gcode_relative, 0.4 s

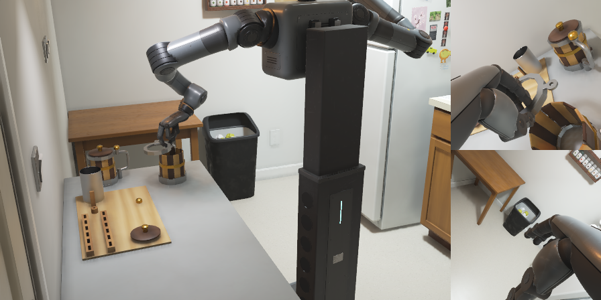R 374 -477 1343, 0 0 -100, 100 0 0, 96, tips 17 -13 122, 29 106 123, 6 107 125, -18 107 121. L 383 406 987, -2 15 -99, 9 -98 -15, 7, tips 18 -39 120, 25 -63 124, 6 -62 123, -14 -43 56. Base. Camera -1296 1072 1603, 82 -45 -34, -49 -87 -3

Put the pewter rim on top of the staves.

T2 G91 G1 X17.6 Y-56.4 Z-1.1 A1.7 B0.1 C-4.9 S0.0
